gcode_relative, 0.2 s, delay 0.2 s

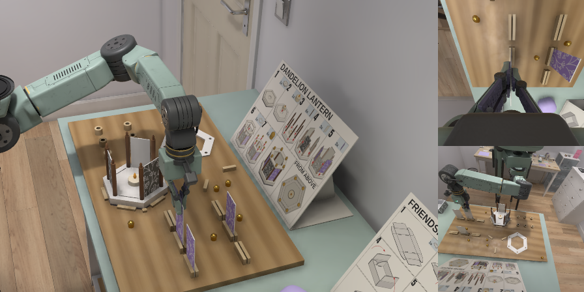R 481 -437 154, 0 -1 -100, 95 -30 0, 1. Base. Camera -122 -1272 1054, 53 62 -58, 78 -62 5

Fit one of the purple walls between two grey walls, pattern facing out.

G91 G1 X-2.9 Y27.9 Z34.3 A0.2 B0.3 C8.5 S0.0
